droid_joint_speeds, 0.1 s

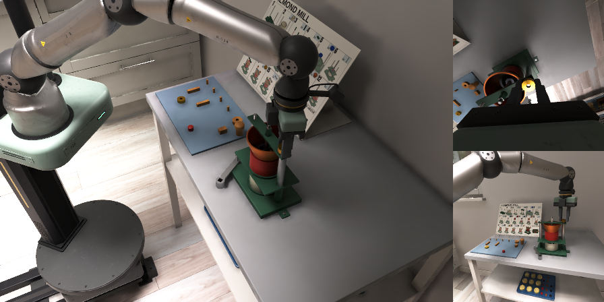R joints -13 52 -26 53 21 79 148, 716 22 207, 0 0 -100, 41 -91 0, 27. Torso joints 492. Camera 821 -591 806, -26 66 -71, 93 36 -1

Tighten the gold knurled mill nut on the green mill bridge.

[0.01, 0.00, 0.02, -0.01, 0.00, -0.02, -0.02, 0.62, 0.000]
